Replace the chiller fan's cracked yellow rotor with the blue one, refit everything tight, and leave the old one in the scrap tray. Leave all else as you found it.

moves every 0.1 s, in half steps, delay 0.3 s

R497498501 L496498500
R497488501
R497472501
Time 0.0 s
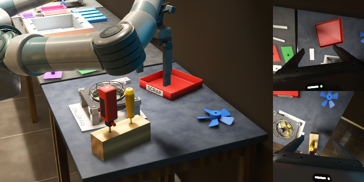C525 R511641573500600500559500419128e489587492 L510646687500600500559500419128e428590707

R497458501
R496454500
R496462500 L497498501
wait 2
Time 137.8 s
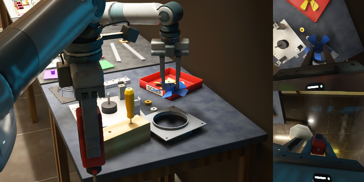C525 R479610422500600500523500403042e438565351 L524666611501600501600499491039e451609653

L360486527
L358490526
L361496528
L373510524
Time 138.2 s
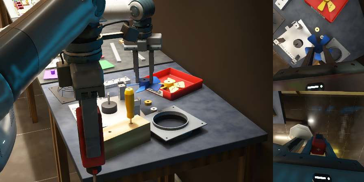C525 R479610422500600500523500403042e439565351 L501663616501600500600499491039e431609662

L396522521
L432534512
L466540505
L488534500
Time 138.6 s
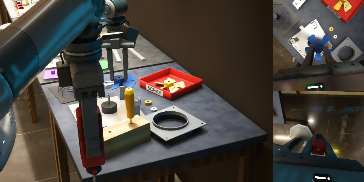C525 R479610423500600500523500403042e439565351 L478662620501600500600499491039e409610667

L498526499
hold
L497504501
hold
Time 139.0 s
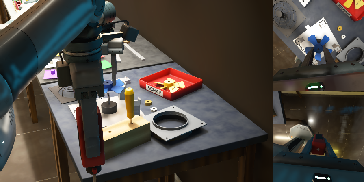C525 R479610423500600500523500403042e439565351 L470668622500600500600500491039e400611668

hold
hold
L498502499
L498506499
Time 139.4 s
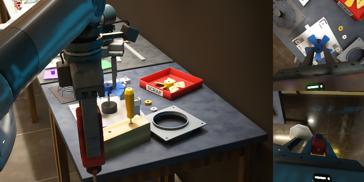C525 R479610423500600500523500403042e439565351 L470670622500600500600500491039e399611668

L498510499
L498512499
L498512499
L498512499
L498512499
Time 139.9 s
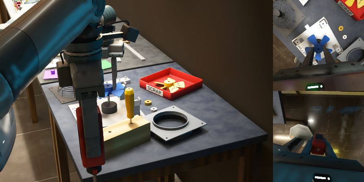C525 R479610423500600500523500403042e439565351 L470671622500600500600500491039e399611668

L497512501
L497512501
L497512501
L498514499
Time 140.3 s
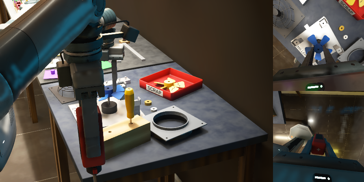C525 R479610423500600500523500403042e439565351 L470674622500600500600500491039e399611668

L498514499
L498514499
L498512499
L497512501
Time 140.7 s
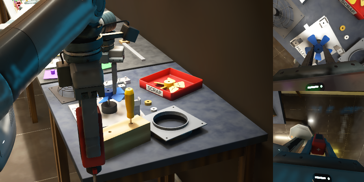C525 R479610422500600500523500403042e439565351 L470676622500600500600500491039e399612668

L497512501
L498512499
L498512499
L498512499
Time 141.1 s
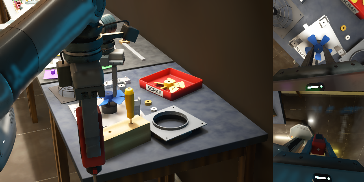C525 R479610423500600500523500403042e439565351 L470679622500600500600500491039e399612668

L498512499
L497512501
L497508501
hold
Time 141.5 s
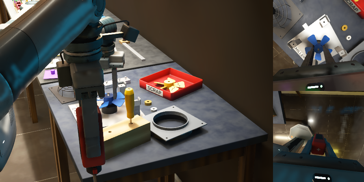C525 R479610423500600500523500403042e439565351 L470681622500600500600500491039e399612668

L498500499
hold
hold
L498500499500500500518
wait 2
